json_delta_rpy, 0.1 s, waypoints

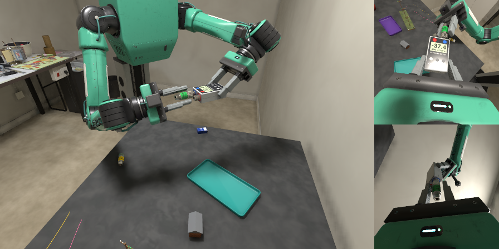R 635 -220 283, 40 90 15, -66 17 74, 31. L 675 -129 290, -19 -72 -67, -97 25 0, 55. Camera 1036 -575 538, -62 56 -56, 66 75 1

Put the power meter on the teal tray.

{"right": {"position": {"x": -0.5, "y": 3.6, "z": -1.5}, "rotation": {"roll": 6.6, "pitch": -1.1, "yaw": -7.1}}, "left": {"position": {"x": 0.0, "y": 0.7, "z": 0.5}, "rotation": {"roll": 0.1, "pitch": 0.3, "yaw": -0.4}, "grip": 0.41}}
